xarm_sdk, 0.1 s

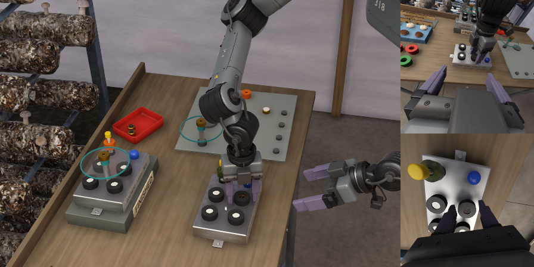R 375 -126 59, 0 0 -100, -97 25 0, 51. L 277 11 162, 66 -56 -50, -64 -77 0, 94. Base. Camera 798 893 1111, -24 -75 -61, -94 33 -5
right.set_servo_cartesian([375.3, -125.6, 59.1, 179.7, -0.1, -104.4])
right.set_gripper_position(465)
left.set_servo_cartesian([277.2, 11.3, 161.8, 179.8, -60.0, -39.8])
left.set_gripper_position(850)
base.move(0.0, 0.0, 0.0)

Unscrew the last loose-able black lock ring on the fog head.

right.set_servo_cartesian([375.8, -125.4, 59.3, 179.8, -0.1, -105.2])
right.set_gripper_position(103)
left.set_servo_cartesian([277.4, 11.2, 161.8, 179.8, -60.0, -39.8])
base.move(-0.1, 0.1, 0.0)
